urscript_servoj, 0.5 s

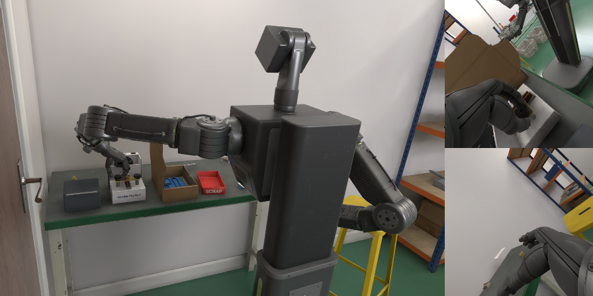R joints -56 15 -7 128 63 43 35, 289 -261 89, 96 28 5, 28 -96 4, 81, tips 13 -10 103, 18 89 104, 3 90 105, -11 90 102, -24 88 86. L joints 95 62 -120 64 141 -80 -113, 481 408 103, 0 0 -100, 21 98 0, 27, tips 12 -19 104, 20 -59 105, 5 -59 105, -9 -34 55, -18 -33 49. Torso joints 719. Base. Camera -693 540 653, 85 -41 -34, -40 -91 8
servoj([-0.9839, 0.2626, -0.1180, 2.2293, 1.0977, 0.7473, 0.6141]) # right
rq_move(0) # right
set_thumb([0.013, -0.010, 0.103]) # right
set_index([0.018, 0.089, 0.104]) # right
set_middle([0.003, 0.090, 0.105]) # right
set_ring([-0.011, 0.090, 0.102]) # right
set_little([-0.024, 0.088, 0.086]) # right
servoj([1.6588, 1.0738, -2.0887, 1.1165, 2.4555, -1.4041, -1.9713]) # left
rq_move(169) # left
set_thumb([0.012, -0.019, 0.104]) # left
set_index([0.020, -0.059, 0.105]) # left
set_middle([0.005, -0.059, 0.105]) # left
set_ring([-0.009, -0.034, 0.055]) # left
set_little([-0.018, -0.033, 0.049]) # left
set_torso([0.719])
set_base([0.000, 0.000, 0.0000])

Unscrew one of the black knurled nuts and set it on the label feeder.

servoj([-0.9868, 0.2619, -0.1162, 2.2384, 1.1027, 0.7431, 0.6075]) # right
servoj([1.7142, 1.0219, -2.2180, 1.0803, 2.5198, -1.4159, -2.0605]) # left
rq_move(174) # left
set_thumb([0.012, -0.021, 0.105]) # left
set_index([0.020, -0.057, 0.106]) # left
set_middle([0.005, -0.057, 0.106]) # left
set_ring([-0.009, -0.033, 0.056]) # left
set_little([-0.018, -0.033, 0.050]) # left
set_torso([0.717])
set_base([0.000, 0.000, -0.0001])
